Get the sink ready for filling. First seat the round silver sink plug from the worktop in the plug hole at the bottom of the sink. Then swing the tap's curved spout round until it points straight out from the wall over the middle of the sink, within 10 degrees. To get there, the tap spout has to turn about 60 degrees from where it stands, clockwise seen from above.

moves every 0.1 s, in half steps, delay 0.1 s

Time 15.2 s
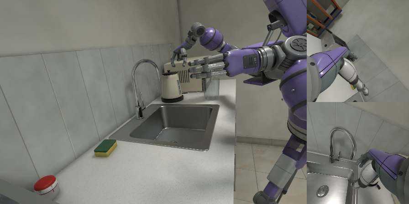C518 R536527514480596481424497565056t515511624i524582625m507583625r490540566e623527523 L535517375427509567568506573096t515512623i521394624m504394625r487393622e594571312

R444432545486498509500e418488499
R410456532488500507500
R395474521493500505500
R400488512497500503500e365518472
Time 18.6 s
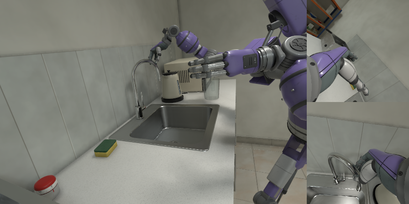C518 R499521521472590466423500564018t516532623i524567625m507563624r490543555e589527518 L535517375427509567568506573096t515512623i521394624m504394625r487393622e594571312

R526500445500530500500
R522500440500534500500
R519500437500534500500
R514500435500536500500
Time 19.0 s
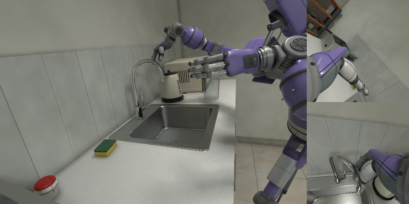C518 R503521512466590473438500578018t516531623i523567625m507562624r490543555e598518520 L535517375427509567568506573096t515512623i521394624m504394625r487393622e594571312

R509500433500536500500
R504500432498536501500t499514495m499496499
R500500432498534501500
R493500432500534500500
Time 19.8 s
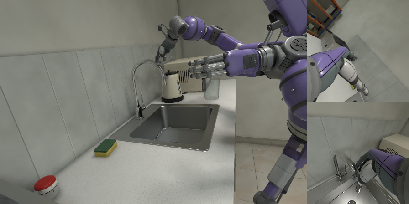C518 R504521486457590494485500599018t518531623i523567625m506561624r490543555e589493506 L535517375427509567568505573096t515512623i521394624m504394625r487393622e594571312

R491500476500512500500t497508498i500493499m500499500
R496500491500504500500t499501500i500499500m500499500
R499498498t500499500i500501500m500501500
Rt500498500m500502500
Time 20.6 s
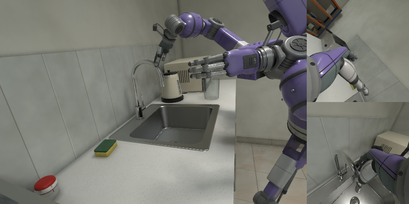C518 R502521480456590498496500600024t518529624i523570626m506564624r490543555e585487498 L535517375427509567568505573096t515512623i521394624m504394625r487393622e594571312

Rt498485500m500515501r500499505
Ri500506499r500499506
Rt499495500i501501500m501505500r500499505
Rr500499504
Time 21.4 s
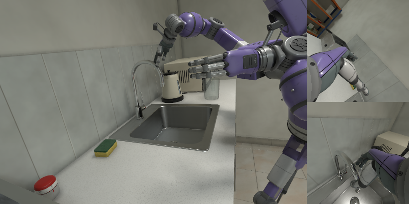C518 R502520480456590498495500600056t515511624i524582625m507582625r490541565e585486498 L535517375427509567568505573096t515512623i521394624m504394625r487393622e594571312

R534424500t500487500i500513500m500513500
R538410494
R537404490
R536402486e519466471
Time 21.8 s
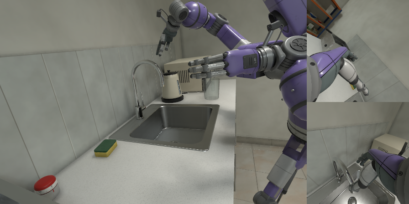C518 R509505480456590498496500600080t515500624i524595625m507595625r490541565e591481496 L535517375427509567568506573096t515512623i521394624m504394625r487393622e594571312

R532414488
R522438491
R514462497
R506484498
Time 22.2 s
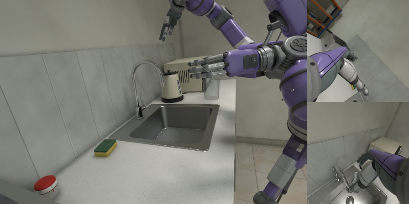C518 R515487477456590498495500600083t515498624i524596625m507596625r490541565e594475491 L535517375427509567568505573096t515512623i521394624m504394625r487393622e594571312

hold
hold
hold
hold
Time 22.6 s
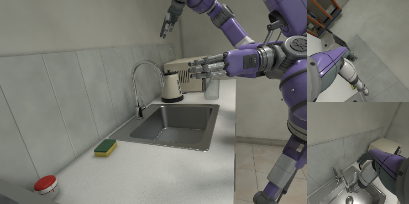C518 R516485477456590498495500600083t515498624i524596625m507596625r490541565e595474490 L535517375427509567568505573096t515512623i521394624m504394625r487393622e594571312

hold
hold
hold
hold
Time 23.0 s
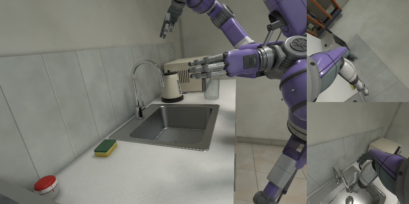C518 R516485477456590498496500600083t515498624i524596625m507596625r490541565e595474490 L535517375427509567568505573096t515512623i521394624m504394625r487393622e594571312

hold
hold
hold
hold
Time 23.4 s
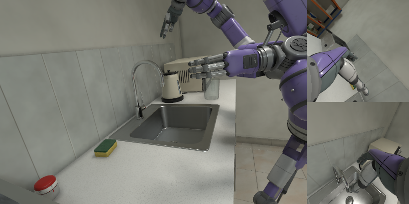C518 R516485477456590498496500600083t515498624i524596625m507596625r490541565e595474490 L535517375427509567568505573096t515512623i521394624m504394625r487393622e594571312

done
